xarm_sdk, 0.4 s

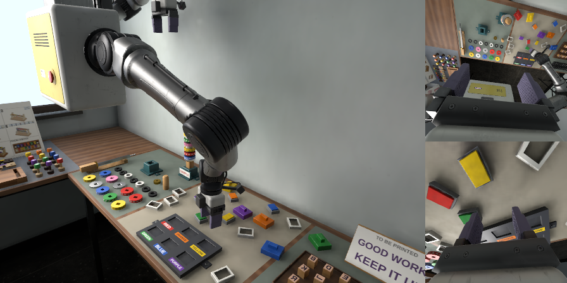R 220 -401 44, 0 -1 -100, -27 -96 1, 58. L 340 0 638, 0 0 -100, 0 -100 0, 94. Base. Camera -303 -949 583, 65 68 -34, 73 -69 2
right.set_servo_cartesian([220.3, -400.9, 44.5, 179.6, 0.1, -15.8])
right.set_gripper_position(524)
left.set_servo_cartesian([340.0, 0.1, 638.0, 180.0, 0.0, 0.0])
left.set_gripper_position(850)
base.move(0.0, 0.0, 0.0)

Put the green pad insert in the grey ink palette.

right.set_servo_cartesian([224.0, -380.9, 48.5, 179.6, -0.1, -15.7])
left.set_servo_cartesian([340.1, 0.2, 638.1, 180.0, 0.0, 0.0])
